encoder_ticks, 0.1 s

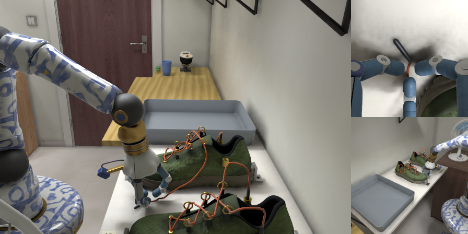R joints 47 9 43 112 -1 52 -92, 475 -24 1087, 16 9 -98, 2 100 9, 17, tips 0 -16 133, 14 8 132, -14 8 133. Torso joints 572. Base. Camera 642 -643 1567, -15 92 -37, 99 17 1
2578,2156,2541,3328,2037,2634,1001,17,0,-16,133,14,8,132,-14,8,133,572,0,0,2048

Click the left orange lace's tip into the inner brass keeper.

2575,2164,2541,3342,2031,2615,994,16,0,-17,133,14,8,132,-15,8,132,572,0,0,2048
